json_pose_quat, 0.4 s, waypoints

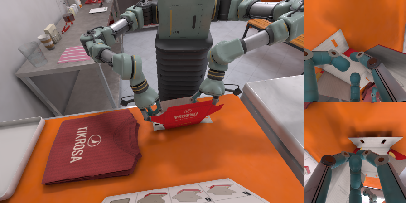R 591 -111 74, 16 31 -94, -93 38 -3, 7, tips 0 -4 141, 9 5 147, 17 -9 108. L 545 93 63, 44 -12 -89, 87 30 39, 12, tips 0 -3 145, 17 -9 108, -17 -10 108. Base. Camera 943 -43 571, -66 -14 -74, -12 99 -8
{"right": {"position": [0.591, -0.111, 0.074], "rotation": [0.157, -0.552, 0.814, 0.085], "gripper": 0.007, "thumb": [0.000, -0.004, 0.141], "index": [0.009, 0.005, 0.147], "middle": [0.017, -0.009, 0.108]}, "left": {"position": [0.545, 0.093, 0.063], "rotation": [0.220, 0.585, 0.776, 0.086], "gripper": 0.012, "thumb": [0.000, -0.003, 0.145], "index": [0.017, -0.009, 0.108], "middle": [-0.017, -0.010, 0.108]}, "base": [0.000, 0.000, 0.000]}

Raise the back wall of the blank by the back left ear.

{"right": {"position": [0.597, -0.113, 0.070], "rotation": [0.154, -0.536, 0.825, 0.090], "gripper": 0.006, "thumb": [0.000, -0.004, 0.142], "index": [0.008, 0.005, 0.147]}, "left": {"position": [0.544, 0.093, 0.059], "rotation": [0.218, 0.585, 0.777, 0.085], "gripper": 0.010, "thumb": [0.000, 0.001, 0.148], "middle": [-0.016, -0.009, 0.109]}}
